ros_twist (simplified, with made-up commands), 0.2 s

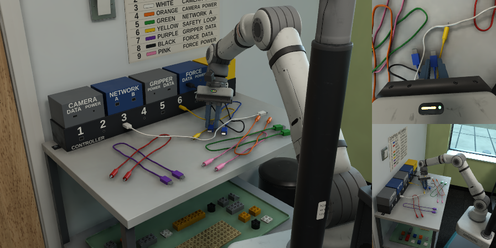R 594 71 18, -35 23 -91, 53 85 1, 17. Camera -541 491 574, 87 -26 -42, -29 -96 -2

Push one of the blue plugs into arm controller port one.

twist: {linear: {x: -0.004, y: 0.010, z: 0.094}, angular: {x: 0.00, y: 0.00, z: 0.00}}
gripper: {position: 0.000}
